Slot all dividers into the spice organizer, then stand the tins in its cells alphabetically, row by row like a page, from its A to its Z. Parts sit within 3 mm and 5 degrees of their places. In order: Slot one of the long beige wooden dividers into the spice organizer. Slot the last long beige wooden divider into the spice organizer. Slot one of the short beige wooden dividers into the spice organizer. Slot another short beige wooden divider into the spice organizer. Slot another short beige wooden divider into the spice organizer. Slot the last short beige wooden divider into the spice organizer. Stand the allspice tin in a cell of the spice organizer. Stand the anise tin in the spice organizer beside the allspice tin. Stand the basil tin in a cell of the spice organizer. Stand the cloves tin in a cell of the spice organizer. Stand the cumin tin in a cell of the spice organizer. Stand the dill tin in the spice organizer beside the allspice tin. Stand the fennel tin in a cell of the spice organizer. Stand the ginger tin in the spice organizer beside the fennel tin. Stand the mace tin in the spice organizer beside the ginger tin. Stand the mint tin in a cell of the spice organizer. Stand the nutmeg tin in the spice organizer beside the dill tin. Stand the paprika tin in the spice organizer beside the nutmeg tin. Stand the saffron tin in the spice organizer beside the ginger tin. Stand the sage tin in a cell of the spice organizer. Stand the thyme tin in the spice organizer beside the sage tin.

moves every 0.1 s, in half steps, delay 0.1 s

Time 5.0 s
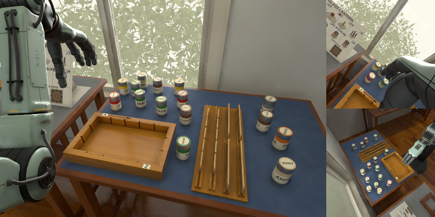C537 R426570392500600500513500599115t519487648i527625649m505626650r484626645e430576304

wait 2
Ri501500500m501500500r500488501
Ri502500500m502500500r500451492
Ri503500500m502500500r502430465
Rm502500500r503441438
Rr504473445
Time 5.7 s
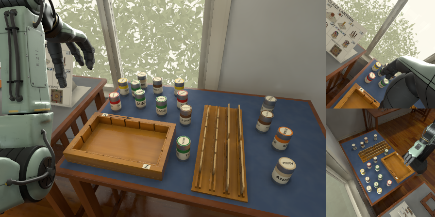C537 R426570392500600500513500599115t519487648i529625649m507626650r483576635e430576304

hold
Rr500500491
hold
B503500497
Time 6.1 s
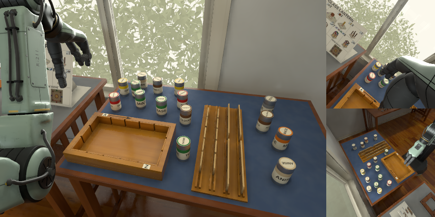C537 R426570392500600500513500599115t519487647i530625649m508626650r487549581e430576304

B512500490
B524500481
B535499472
R504506510 B544499465
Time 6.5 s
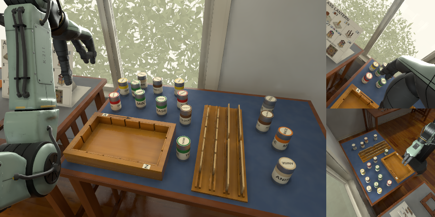C537 R432569396500600501516499599115t519487647i530625649m508626650r487548580e433576309

R506504506 B551498461
B555498457
B555498456
B554498458
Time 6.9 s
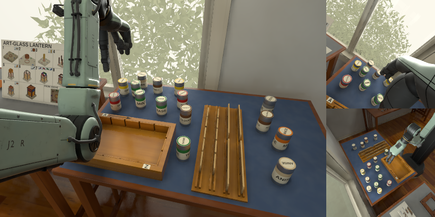C537 R458570417500600500528500596115t519487647i530625649m508626650r487548580e449576329

B549498461
R500498497 B543499467
B534499475
B523499482
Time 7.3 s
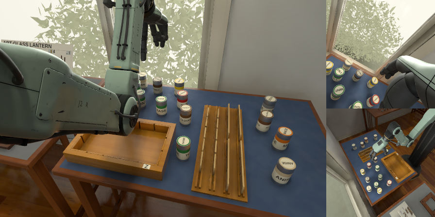C537 R484571433500600500538500592115t519487647i530625649m508626650r487548580e467576348

R494496497 B511500491
hold
hold
hold
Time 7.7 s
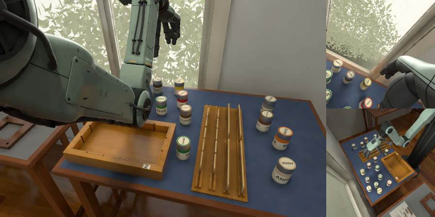C537 R495570439500600500542500591115t519487647i530625649m508626650r487548580e472576353

hold
hold
hold
hold
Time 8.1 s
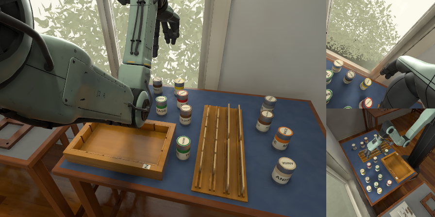C537 R495570439500600500542500591115t519487647i530625649m508626650r487548580e472576353

hold
R500496500
R501486501e500484500
R500470500e500470500
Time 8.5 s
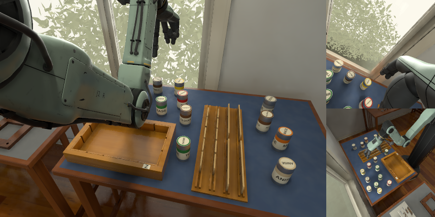C537 R494570438500600500542500591115t519487647i530625649m508626650r487548580e472576353

R499458499e500460500
R499450499e502454504
R500448500e502452504
R501456501e501456501
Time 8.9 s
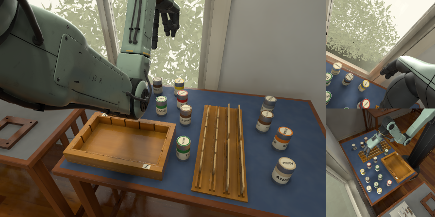C537 R494561438500600500542500591115t519487647i530625649m508626650r487548580e472568353

R501460501e500460500
R500460500e500460500
R499460499e500460500
R499462499e499462499
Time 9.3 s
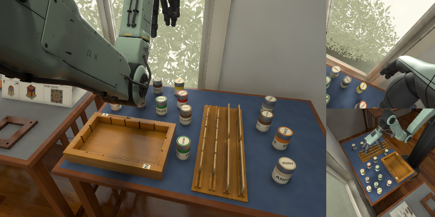C537 R495551438500600500542500591115t519487647i530625649m508626650r487548580e473558354

R500460500e500460500
R501460501e500460500
R500460500e500460500
R500460500e500460500
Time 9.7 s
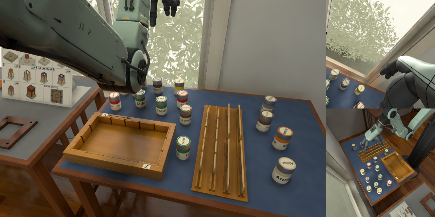C537 R495542438500600500542500591115t519487647i530625649m508626650r487548580e472549354

R500466500e500462497
R501478499e498470493
R501490499
R500498500
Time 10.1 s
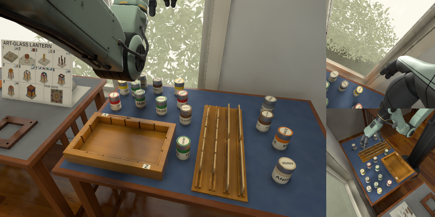C537 R495536438500600500542500591115t519487647i530625649m508626650r487548580e472541353

hold
hold
hold
R503502494t500502501i500496501m500498500
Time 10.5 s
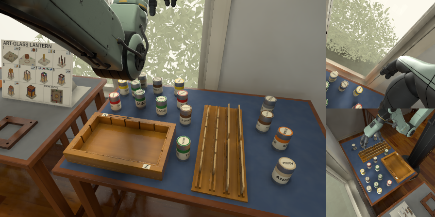C537 R495535438500600500542500591115t519487647i530625649m508626650r487548580e472541353

R508508488500498500500t500505501i500492501m500495500
R515524481499492499500t500508501i500490500m500492500
R521540475500486497500t500510501i500490500m500490500
R522548474498478496500t500510501i500490500m500489500
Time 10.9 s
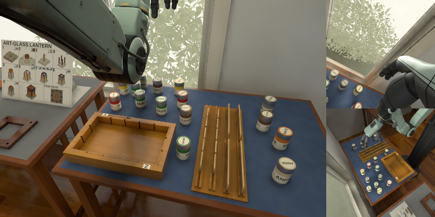C537 R496537437500600500541500591112t520490648i530618650m508622650r487548580e473543350

R522550474497470494500i500490500m500489500
R522550474498468493500t500504499i500489500m500489500
R521552473500468494500t500503498i500490500m500489500
R522552471500466494500t500506499i500489500m500489500
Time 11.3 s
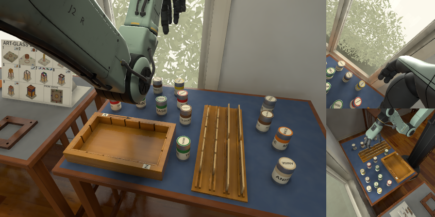C537 R501549430505600499520500598084t520502650i530603650m508607650r487548580e476549341

R522552471500466494500t500509500i500489500m500489500
R521554473500468494500t500510500i500489500m500489500
R522554474501468493500t500511500i500489500m500489500
R522552474501468493500t500510500i500489500m500489500
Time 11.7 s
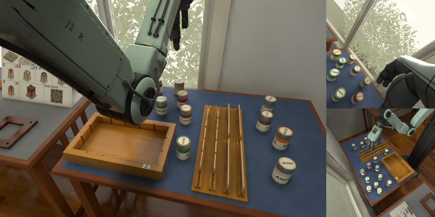C537 R506559425509600501497500600065t520509649i530591650m508594650r487548580e478555332

R522552471500468494500t500510500i500489500m500489500
R522552471500468494500t500510500i500494500m500489500
R522552471501466493500t500511500i500494500m500495500
R522552471503466494500t500512500m500495500
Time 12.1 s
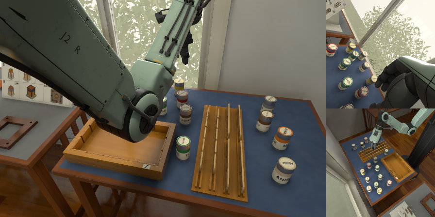C537 R511572418514599504470500595035t520523649i530577650m508579650r487548580e479558324

R522554471503468494500t500512500m500496500
R522552471503468494500t500504499i500497499m500497499
R522552471503466494500t501514496i499492498m500491497r500500497
R522554471504466496500t500502500i501500500m501500500r499500500
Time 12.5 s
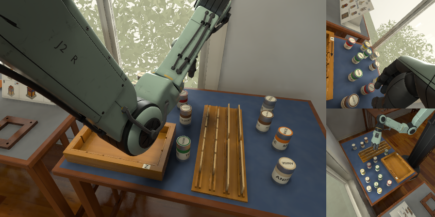C537 R516584412517598511446500584017t520536649i530573650m508573650r487548580e481560319

R523554473506468494500t500505499i500499500m500499500r500500499
R523552473506468494500t501512496i499496498m500496498r500500498
R522552471504466496500t499499501i500502501m500502501r500500501
R522552471504466496500t499495502i501504501
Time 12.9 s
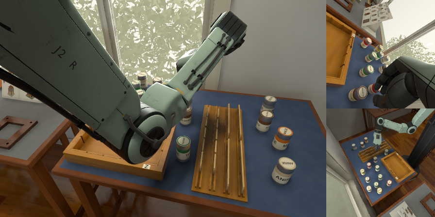C537 R521594407517597518429500570009t520542648i530570649m508571649r486548579e483560315

R523552473504468496500
R523552473504468496500
R525552471506466497500
R523554470506466497500
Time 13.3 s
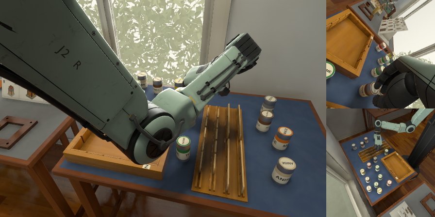C537 R526607400514595527412500547013t519540649i531573650m508573650r486548580e487559315

R525554471506470497500
R522556474504478498500
R519552477501486499500
R512540484501492499500
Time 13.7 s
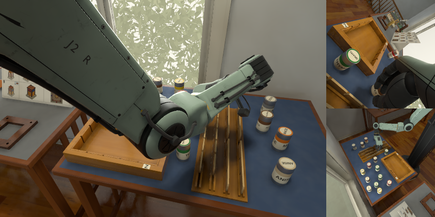C537 R531620394508594534403499526014t519540649i531573650m508573650r486548580e492557316

R504526493
R500514500499500499500
hold
hold
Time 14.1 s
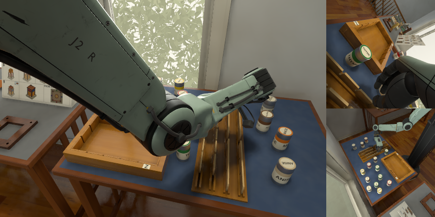C537 R533626392508594535403500523014t519540649i531573650m508573650r486548580e494556316

hold
R501522499
R503544500500502500500
R503540500
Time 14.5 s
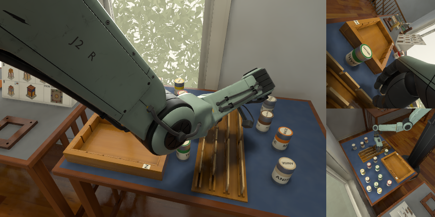C537 R533627393508594534403500523014t519540649i531573650m508573650r486548580e495556317

R501526499
R500524500
R500528500t500502500i500498500m500498500
R500524500t500505500i500495500m500495500
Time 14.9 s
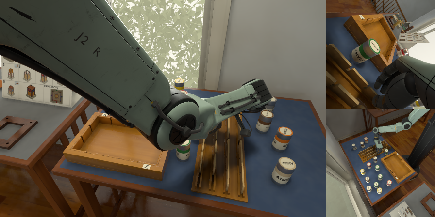C537 R533636393508594534403500524014t519540649i531573650m508573650r486548580e497554318

R500516500t500505500m500494500
Rt500505500i500495500m500494500
Rt500504500i500495500m500494500
Rt500499500i500495500m500499500
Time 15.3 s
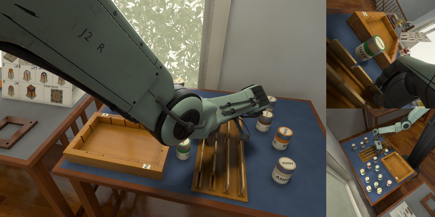C537 R533640393508594534403500524005t519544649i531568650m508568650r486548580e498553319

Rt500503499i499499499m500498499
Rt501508498i499498499m499497498r500500498
Rt501512496i499498498m499495497r500500496
R500498500i499496498
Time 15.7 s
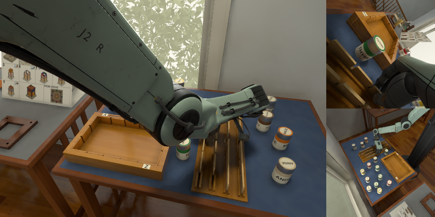C537 R533640392508594534403500524002t519545649i531566650m508565650r486548579e498553319

R500488500t501511496i499495498m500494497r500500496
R500474500t501510497r500500497
R499450499r500500497
R499432499500502500500r500501497
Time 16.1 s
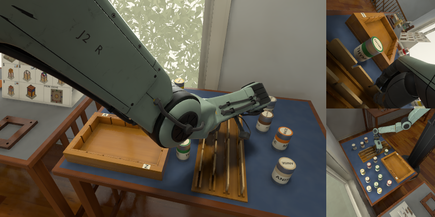C537 R533638393508594534403500524001t519546648i531566650m508565650r486549575e497554319

R497422500500510500500
R494420500501520501500r500501497
R482428502500528503500
R463442504500532503500r500501497
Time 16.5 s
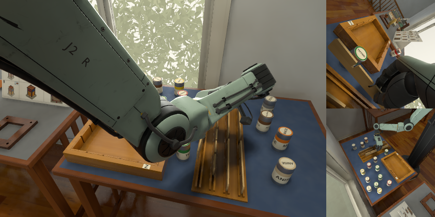C537 R533621392511594534405500531001t519546648i531566650m509565650r486550571e491558314

R445458503501534501500
R434470503501538501500
R428482503501538501500r500501499
R428488503503536503500
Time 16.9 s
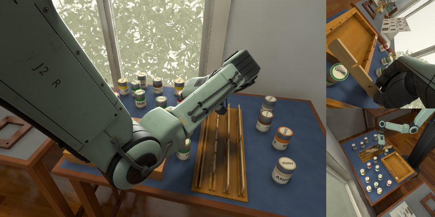C537 R522610393519594530416499555001t519546648i531566650m509565650r486551568e477565305

R428492503503536503500
R428494503501536501500
R426494502503536500500
R426494502503536500500
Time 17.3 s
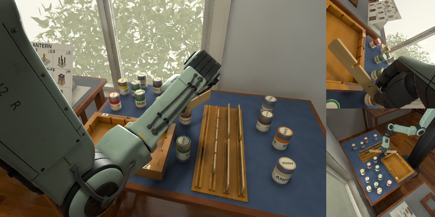C537 R509608393524594525433498574001t519546648i531566650m509565650r486551567e463569293

R428496503503536503500
R428498503503536503500
R429500504503534500500
R432502504503532500500
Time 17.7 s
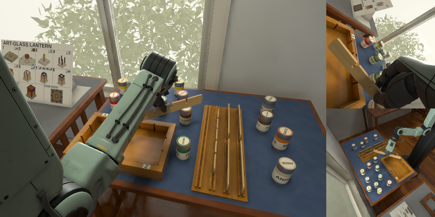C537 R493607394530594518456497590001t519546648i531566650m509565650r486551567e454569282

R435504504501532501500
R436508503501532501500
R438508504504532501500
R439514503504532501500
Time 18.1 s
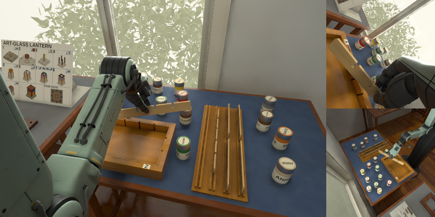C537 R476608394534593510483496598001t520546648i531566650m509565650r486551567e454569276

R439520503501532501500
R441528504501534501500
R446538504501534501500
R459550502501528501500
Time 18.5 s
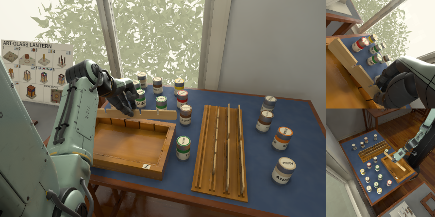C537 R463613395536593503508494599001t520546648i531566650m509565650r486551567e456569278

R473556502501520501500
R487548502
R497534500
R500516500500500500500
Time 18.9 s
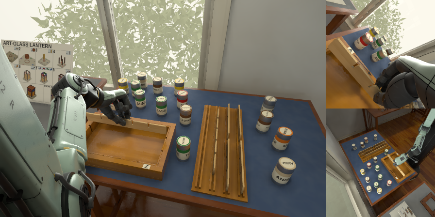C537 R456624395536593498523493597001t520546648i531566650m509565650r486551567e456569282

hold
hold
hold
R500504500496496502500
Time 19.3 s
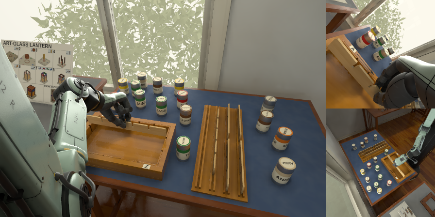C537 R456626395536593498523493597001t520546648i531566650m509565650r486551567e456569283

R499506501492494503500
R500508503
R500508500
R500508497
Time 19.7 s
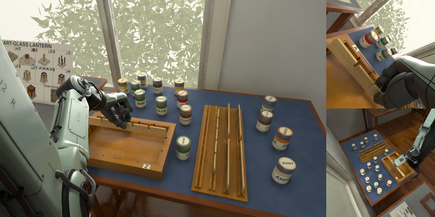C537 R456628395535594496521497598001t520546648i531566650m509565650r486551567e455569284

R500508500
R500510500
R500510500
hold
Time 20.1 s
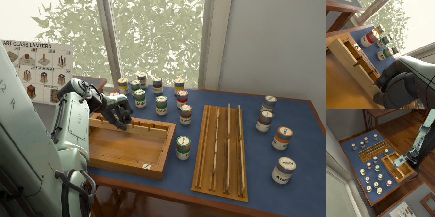C537 R456630395535594496521497598001t520546648i531566650m509565650r486551567e455569284

R500502500
hold
hold
R500510500
R500522500
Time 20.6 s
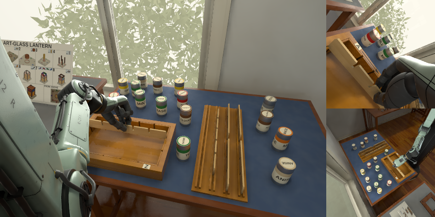C537 R456630395535594496521497598001t520546648i531566650m509565650r486551567e455569284

R500530500
R500532500
R500526500
R500516500t500508497i499497499m499496498
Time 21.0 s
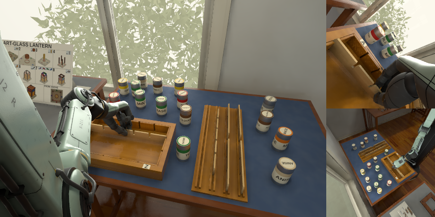C537 R456636395535594496521497598001t520546648i531566650m509565650r486551567e455569285

R500510500t500503500i500499500m500499500
Rt500499500i500501500m500501500
R500502500
Rt500499500i500501500m500501500
